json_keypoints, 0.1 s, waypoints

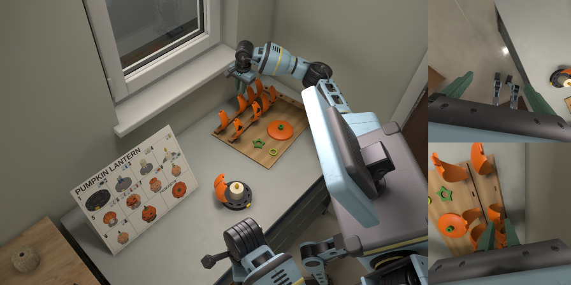R 397 -691 172, 3 -3 -100, 74 -67 4, 22. L 494 179 307, 0 0 -100, 0 -100 0, 110. Base. Camera 574 527 1262, -3 -64 -77, -100 5 -1
{"right": {"points": [393.4, -687.6, 292.2, 381.7, -677.0, 171.4, 412.4, -705.1, 173.1]}, "left": {"points": [494.3, 179.1, 427.4, 494.3, 114.0, 307.4, 494.3, 244.0, 307.3]}, "base": [0.0, 0.0, 0.000]}

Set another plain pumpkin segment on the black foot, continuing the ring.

{"right": {"points": [393.2, -687.1, 289.0, 381.7, -676.8, 168.2, 412.5, -704.9, 170.1]}, "left": {"points": [494.2, 179.1, 427.4, 494.3, 114.1, 307.4, 494.2, 244.1, 307.4]}}
